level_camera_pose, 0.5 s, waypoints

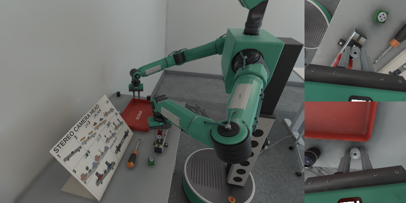R -130 727 1197, 0 100 1, -100 0 -1, 24. L 34 643 668, 0 100 0, -99 0 -17, 24. Base. Camera 744, 0 54 84, 100 1 0
R467682549500600501400500499024 L508661417500600500401500483024 B500500500

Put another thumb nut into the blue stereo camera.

R467682550500600501400500499000 L509661417500600499401500484000
